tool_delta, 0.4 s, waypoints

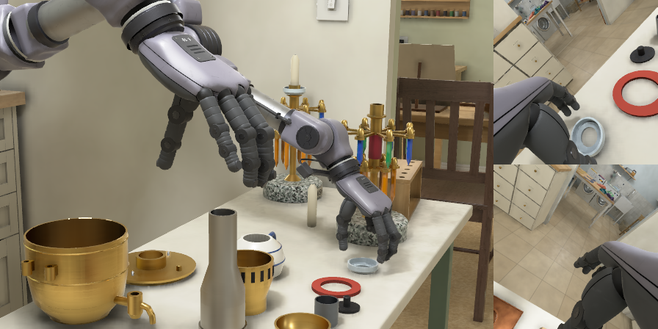R -33 174 772, 0 100 0, 88 0 -47, 96, tips 15 -12 123, 26 105 124, 5 106 125, -16 106 122, -40 102 103. L 221 465 1358, 0 100 0, -75 -1 66, 72, tips 15 -3 124, 24 -90 125, 5 -90 125, -11 -40 66, -27 -38 60. Base. Camera 506, 0 22 98, 100 -1 0

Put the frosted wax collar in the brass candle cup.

R500500500t500500500 L500500523500500500487t500492500i499507500m500506500r500500499l500500499
